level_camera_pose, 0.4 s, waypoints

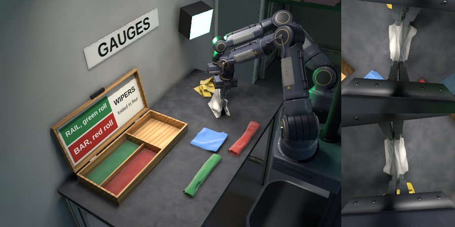R 188 944 1432, -3 99 -12, -99 -5 -14, 6. L 203 946 1328, -6 99 11, 99 5 15, 4. Base. Camera 1068, -4 62 79, 100 7 0
R547736608497599488401495486006 L551737582494599511599505515004 B500500500

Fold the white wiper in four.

R542729608487599489401487501008 L541730582487598513599513500000 B500499500
